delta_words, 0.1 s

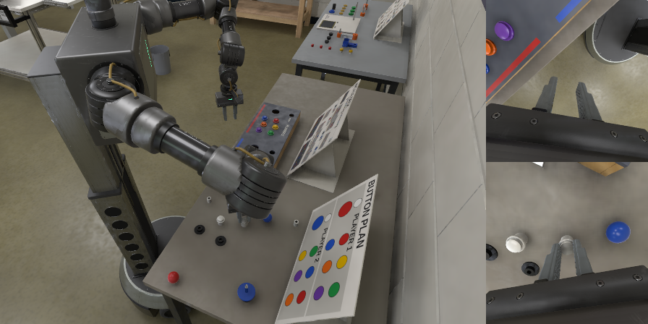R -4 869 599, 0 100 0, 98 0 20, 21. L -64 791 1078, 0 100 0, -97 0 -23, 32. Base. Camera 907, -1 70 71, 100 1 0

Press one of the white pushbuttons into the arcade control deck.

R right 0 tipaway 0 close 21 L right 0 tipaway 0 close 1 B500500500
